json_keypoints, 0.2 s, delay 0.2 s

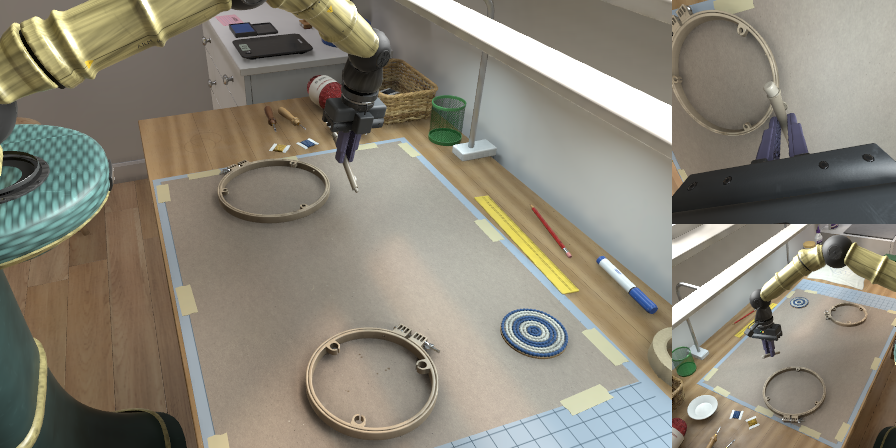R 634 164 846, -15 13 -98, 98 12 -13, 11. Camera 270 -787 1394, 28 77 -58, 94 -34 0
{"arm": {"points": [651.0, 147.6, 963.7, 618.2, 161.8, 848.1, 648.9, 165.7, 844.1]}}

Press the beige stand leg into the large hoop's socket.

{"arm": {"points": [639.2, 104.4, 969.7, 600.6, 151.6, 865.9, 620.2, 155.2, 862.2]}}
